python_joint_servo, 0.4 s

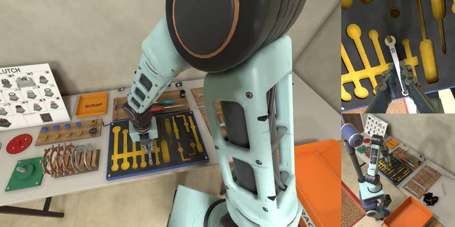R joints -48 28 12 124 -12 29 41, 233 333 60, 0 0 -100, 47 -89 0, 9. Torso joints 352. Base. Camera -9 157 680, 58 18 -80, 30 -96 0
arm.servo_j([-0.838, 0.483, 0.212, 2.172, -0.202, 0.507, 0.720])
arm.gripper.move(0.009)
torso.move(0.352)
base.move(0.000, 0.000, 0.000)

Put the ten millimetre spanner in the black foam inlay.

arm.servo_j([-0.850, 0.510, 0.200, 2.175, -0.213, 0.476, 0.731])
arm.gripper.move(0.000)
